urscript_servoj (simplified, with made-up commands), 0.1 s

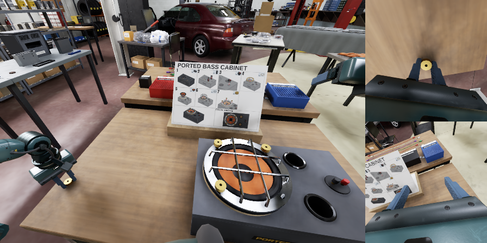R joints 122 70 -105 114 -120 66 60, 555 -347 377, 82 -12 -56, -16 -99 -2, 90. L joints 60 86 -86 98 -96 64 -102, 354 490 16, 0 0 -100, -90 43 0, 25. Torso joints 382. Base. Head 9 38. Camera 115 13 543, 78 12 -61, 15 -99 0
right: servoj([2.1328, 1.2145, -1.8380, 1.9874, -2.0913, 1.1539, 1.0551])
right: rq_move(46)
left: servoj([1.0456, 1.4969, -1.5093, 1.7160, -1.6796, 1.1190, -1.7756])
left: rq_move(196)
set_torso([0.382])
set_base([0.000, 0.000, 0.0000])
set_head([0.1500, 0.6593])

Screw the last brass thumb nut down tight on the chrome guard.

left: servoj([1.0702, 1.5239, -1.4793, 1.7693, -1.6766, 1.1731, -1.7266])
left: rq_move(218)
set_base([0.000, 0.000, -0.0002])
